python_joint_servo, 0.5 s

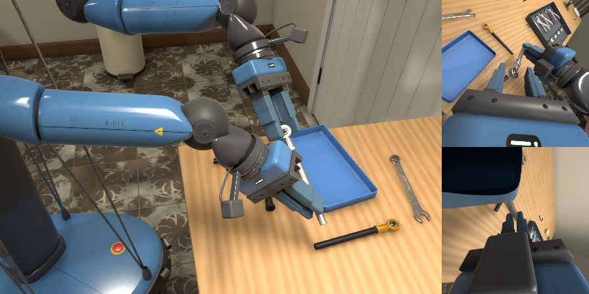R joints -31 21 63 -21 -36 -61, 653 79 107, 75 21 -63, 62 14 77, 11. L joints 8 -2 103 35 -64 160, 564 166 164, 63 -43 -64, -26 -90 35, 42. Torso joints 780. Camera 715 -350 627, -34 64 -69, 88 47 0
right.servo_j([-0.546, 0.366, 1.099, -0.358, -0.626, -1.071])
right.gripper.move(0.011)
left.servo_j([0.134, -0.027, 1.798, 0.603, -1.124, 2.798])
left.gripper.move(0.042)
torso.move(0.780)

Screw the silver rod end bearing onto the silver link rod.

right.servo_j([-0.546, 0.364, 1.103, -0.355, -0.627, -1.072])
right.gripper.move(0.000)
left.servo_j([0.239, -0.042, 1.670, 0.990, -1.043, 2.918])
left.gripper.move(0.000)
